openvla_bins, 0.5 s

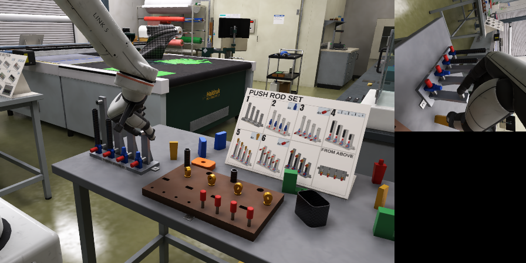R -173 6 948, 34 55 76, -84 -19 51, 26, tips 21 33 177, 22 99 178, 9 62 105, -14 57 93, -30 56 85. Base. Camera 462, 2 -94 -33

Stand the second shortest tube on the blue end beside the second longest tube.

209 137 164 129 127 131 48 128 128 128 128 128 128 128 128 128 128 128 128 128 128 128 128 128 128
